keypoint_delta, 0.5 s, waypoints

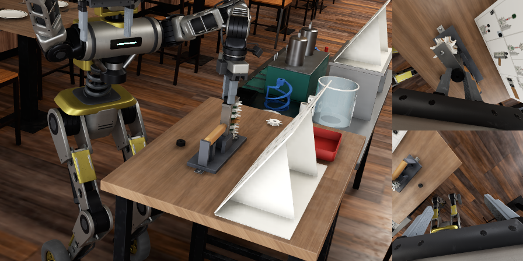R -188 376 1326, 0 100 0, -80 0 -60, 110. L 151 571 1471, 0 100 0, 35 0 -94, 27. Base. Camera 741, 4 42 91, 100 -10 0

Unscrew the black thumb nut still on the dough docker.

R500499500 L500501501540499517460500479 B500500500
